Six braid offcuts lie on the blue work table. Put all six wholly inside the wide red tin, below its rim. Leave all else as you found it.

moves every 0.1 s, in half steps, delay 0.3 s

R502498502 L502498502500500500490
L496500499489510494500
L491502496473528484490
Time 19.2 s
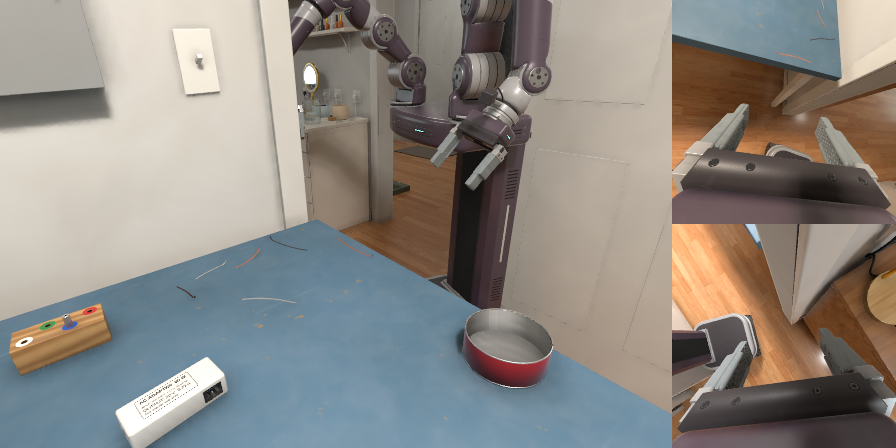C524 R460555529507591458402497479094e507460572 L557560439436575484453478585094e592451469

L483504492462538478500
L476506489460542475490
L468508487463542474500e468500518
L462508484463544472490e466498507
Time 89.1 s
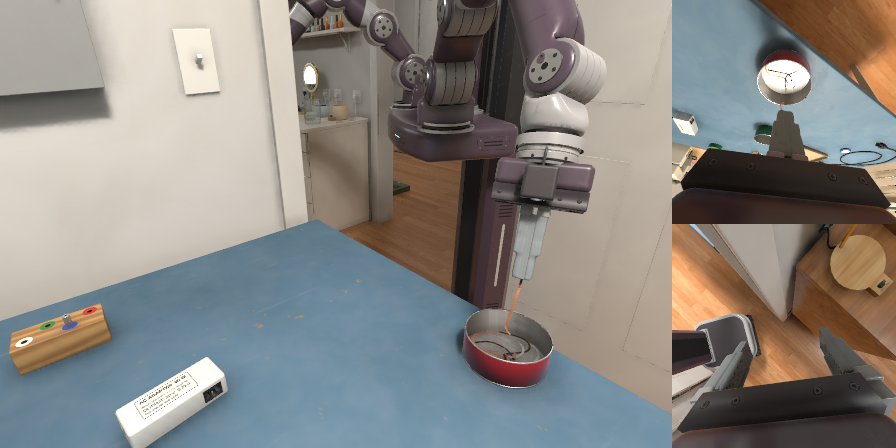C524 R447555538496591458400497504094e503460568 L551561345478591464585500448000e564466419

hold
hold
hold
hold
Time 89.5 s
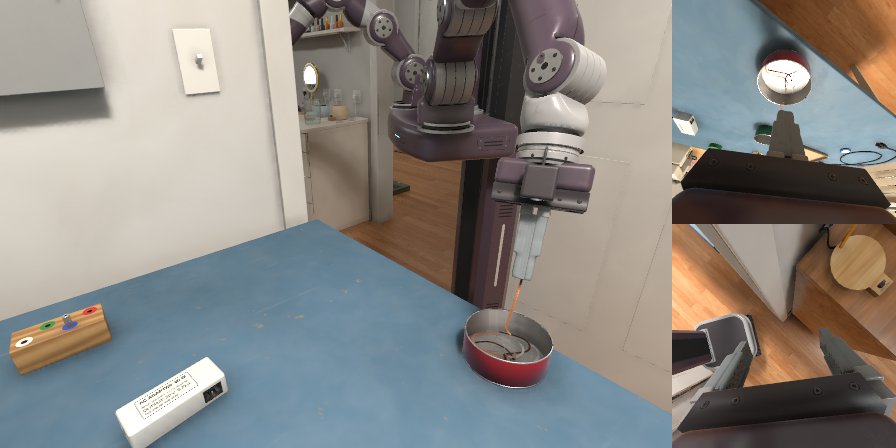C524 R447555538496591458400497504094e503460568 L551561345478591464585500448000e564466419

hold
hold
hold
hold
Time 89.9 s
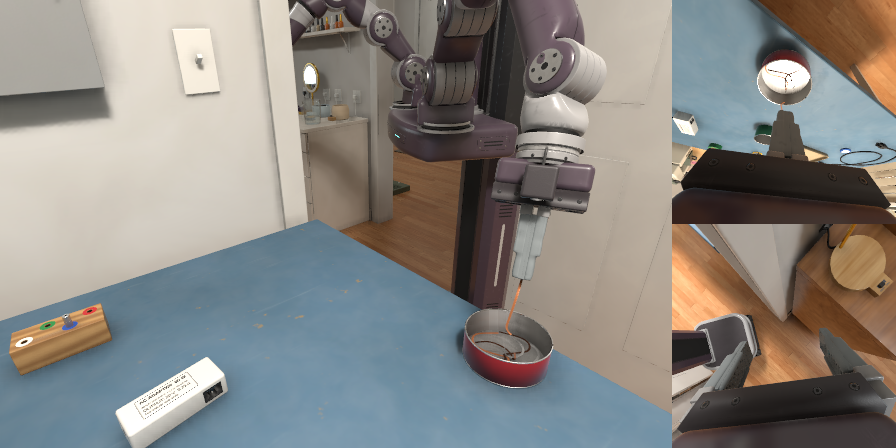C524 R447555538496591458400497504094e503460568 L551561345478591464585500448000e564466419

hold
hold
hold
hold
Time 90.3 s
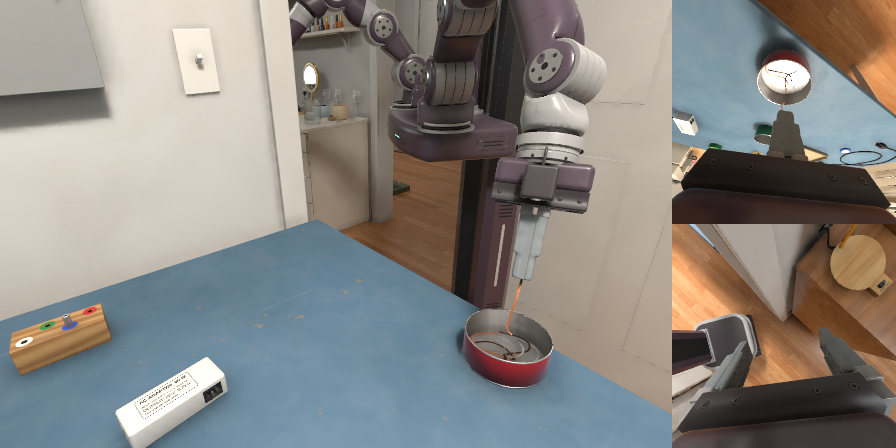C524 R447555538496591458400497504094e503460568 L551561345478591464585500448000e564466419

hold
hold
hold
hold
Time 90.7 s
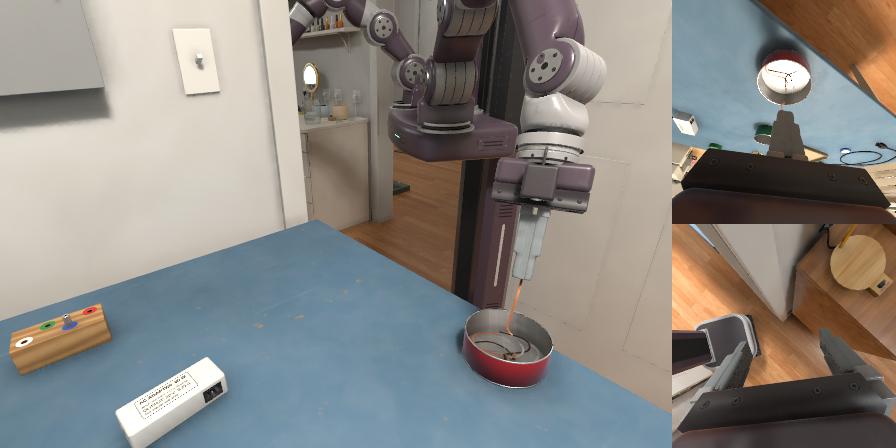C524 R447555538496591458400497504094e503460568 L551561345478591464585500448000e564466419

hold
hold
hold
hold
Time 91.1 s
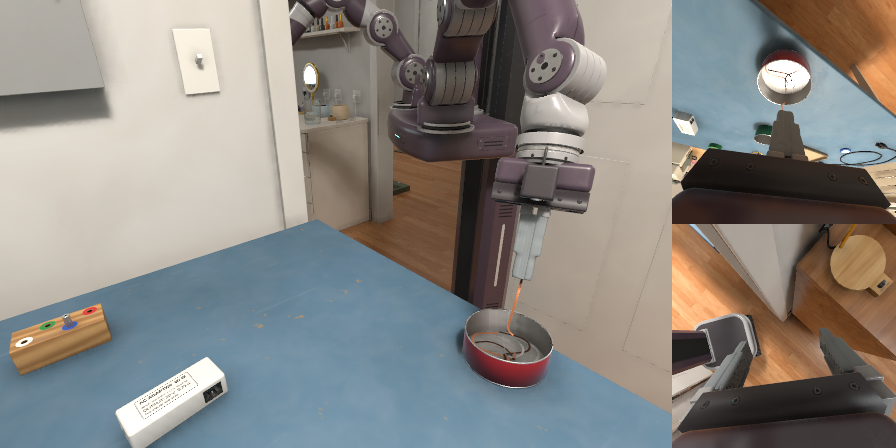C524 R447555538496591458400497504094e503460568 L551561345478591464585500448000e564466419

L504512511
L507526518
L507542518
L505554515
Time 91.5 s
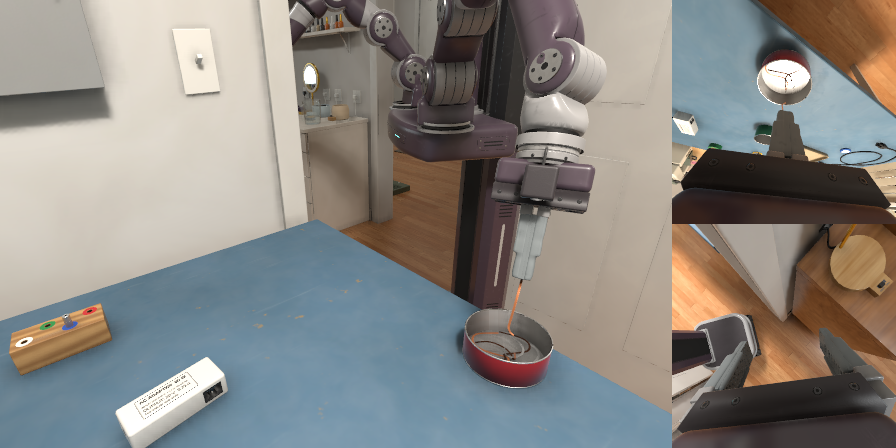C524 R447555538496591458400497504094e503460568 L551562345478591464585500448000e564466419

L501562504
L495562495
L492556490
L492548488
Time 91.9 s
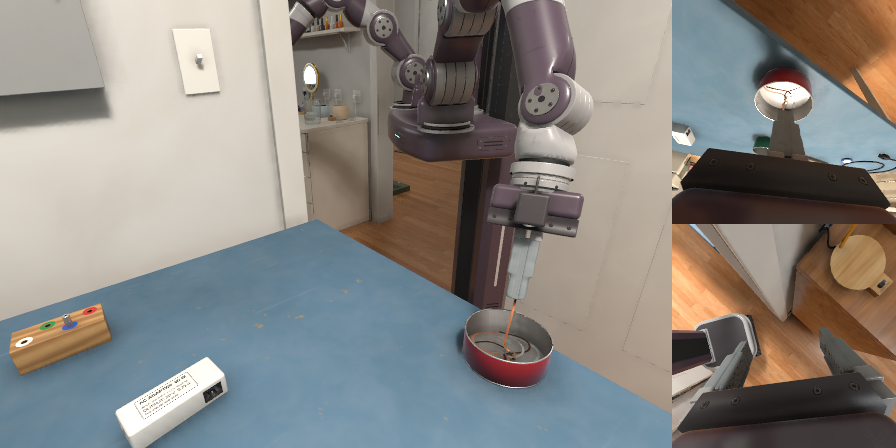C524 R447555538496591458400497504094e503460568 L552572348478591464585500448000e564470418

L497536493
L500524498500498500514
L500510500
hold
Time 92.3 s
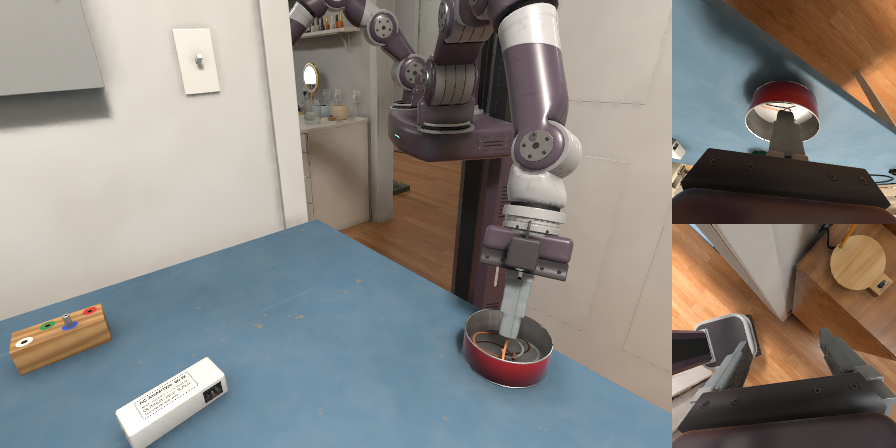C524 R447555538496591458400497504094e503460568 L550585345478591464585500448000e563480412

hold
hold
hold
hold
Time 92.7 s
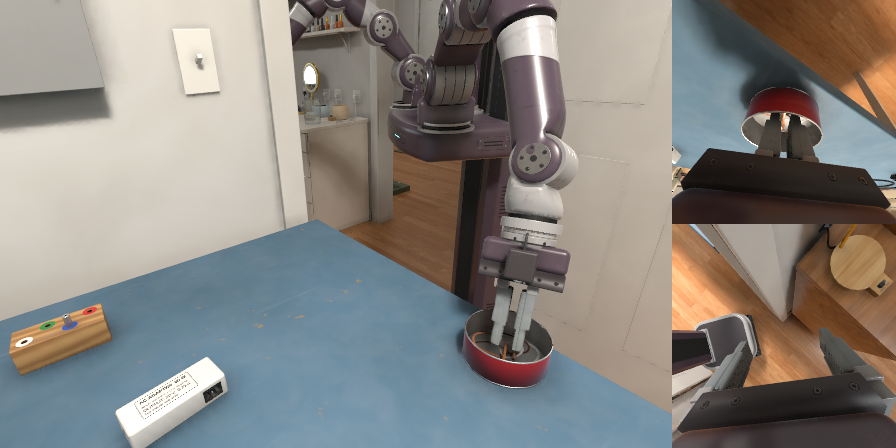C524 R447555538496591458400497504094e503460568 L550587345479591464586500449014e563483411

hold
L502476502
L504452503500500502527
L507430507
L509414514500500500540
L515404526500500498540
L521406535502502498540
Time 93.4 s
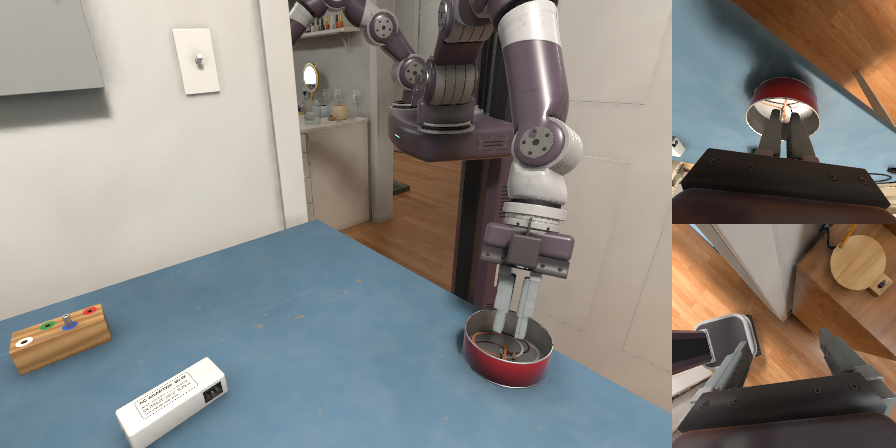C524 R447555538496591458400497504094e503460568 L550581345478591464586500449014e563479413

L524418542502502500540
L526434542502500500540
L520454533502500498540
L514472521504500499500
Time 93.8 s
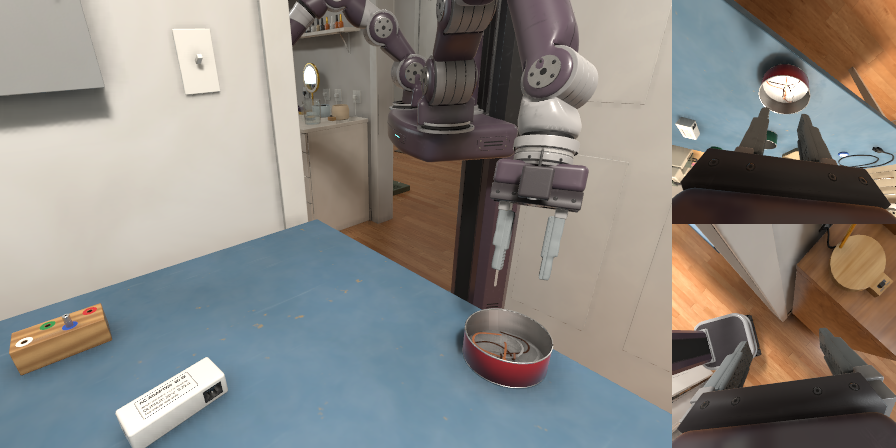C524 R447555538496591458400497504094e503460568 L554561351478591464585500448053e565465422

L508488512
hold
hold
hold
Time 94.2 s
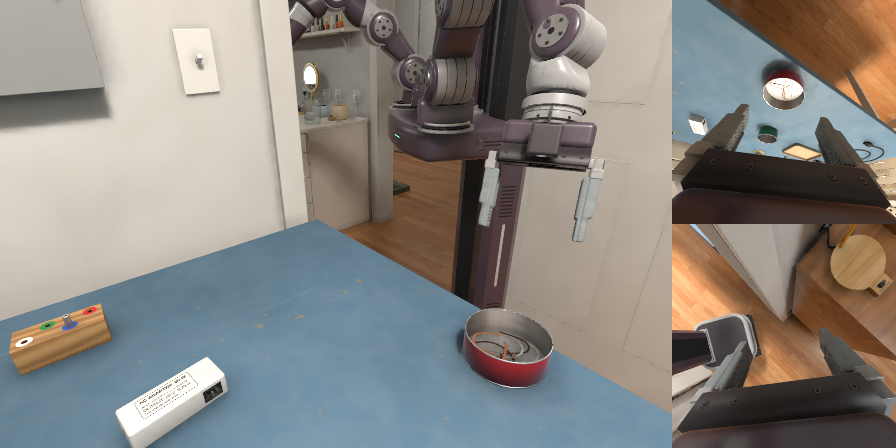C524 R447555538496591458400497504094e503460568 L557553357479591465586500448094e566457430

hold
hold
hold
hold
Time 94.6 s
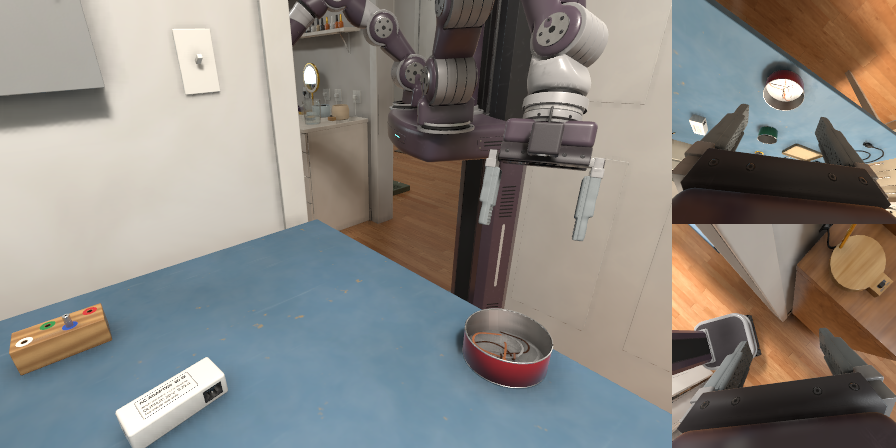C524 R447555538496591458400497504094e503460568 L557553357479592466586500448094e566457430

hold
hold
hold
hold
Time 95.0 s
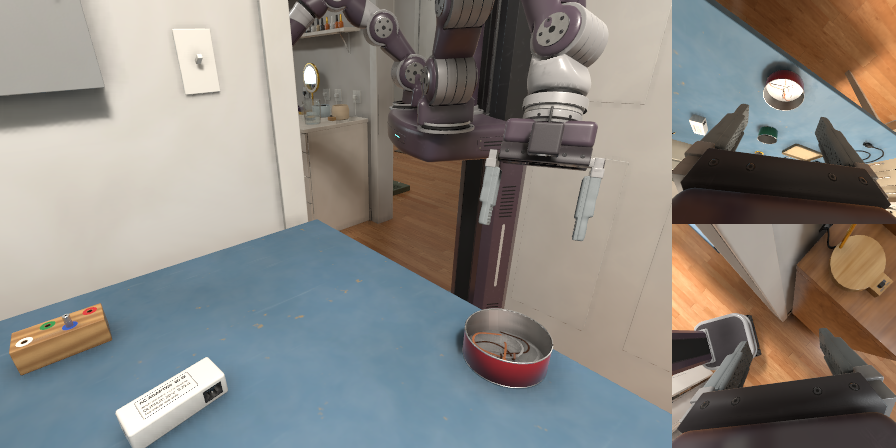C524 R447555538496591458400497504094e503460568 L557553357479592466586500448094e566457430

done
